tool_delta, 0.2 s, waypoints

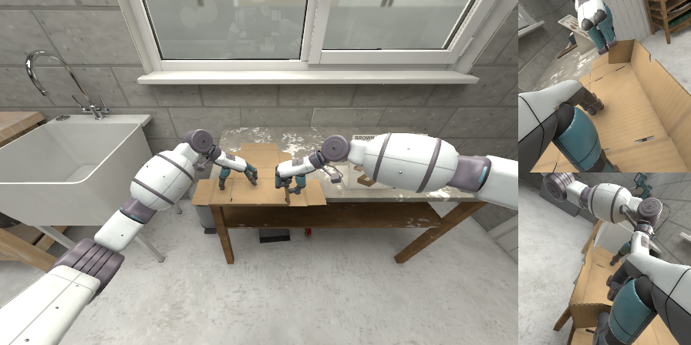R 90 528 465, -18 98 3, -97 -18 17, 0, tips 24 30 133, 30 52 80, 8 50 80. L -91 569 539, 3 100 0, -98 3 -21, 119, tips 22 10 152, 30 -130 153, 6 -130 155. Base. Head 0 43. Camera 1360, 0 68 73, 100 0 0

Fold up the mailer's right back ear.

R501479500500500500499t500500500i500500500m500500500 L500501512498501501499t497498500i500500500m500498501 B500500500
